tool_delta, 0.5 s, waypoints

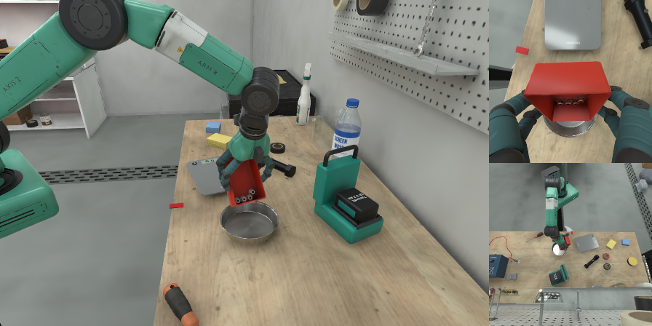R -1 402 646, -13 95 28, 91 0 42, 80, tips 18 -50 147, 18 46 146, -18 46 146, -18 -49 147. Camera 539, 0 49 87, 100 -1 0

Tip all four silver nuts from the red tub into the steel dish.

R488504501495543510485t500515500i500476497m500476497r500527497
